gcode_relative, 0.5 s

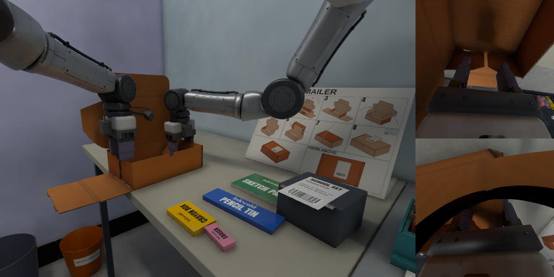R 493 -58 48, 1 -6 -100, 3 -100 6, 56. L 491 149 82, -1 1 -100, -100 0 1, 54. Base. Camera -85 368 260, 70 -67 -23, -69 -72 1

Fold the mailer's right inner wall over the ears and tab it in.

T1 G91 G1 X0.4 Y-16.7 Z-8.5 A-7.6 B-0.3 C-0.1 S27.0
T2 G91 G1 X0.0 Y0.0 Z0.0 A0.0 B0.0 C0.0 S54.0
